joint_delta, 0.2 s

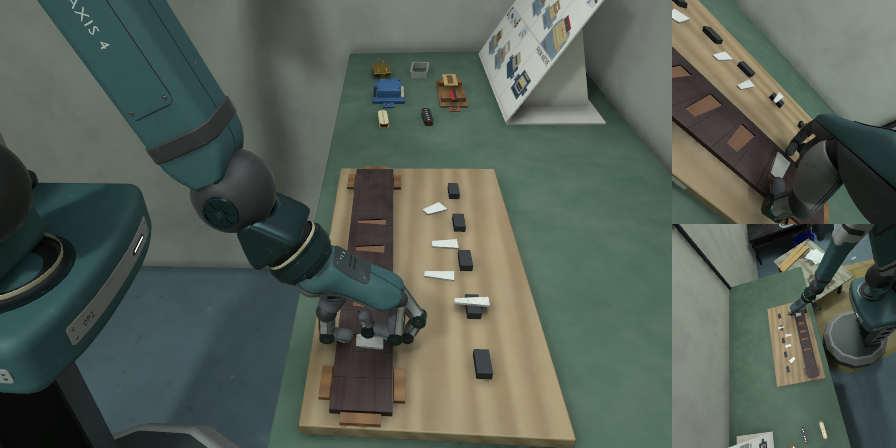R joints 3 11 145 -15 -4, 463 -11 19, 4 -4 -100, 100 -1 4, 22, tips 16 21 107, 17 72 108, 6 44 68. Torso joints 521. Base. Camera 484 -407 470, -11 81 -58, 99 10 -5

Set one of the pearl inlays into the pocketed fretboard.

R501499501500499501t500500500i500500500m500500505 B500500500
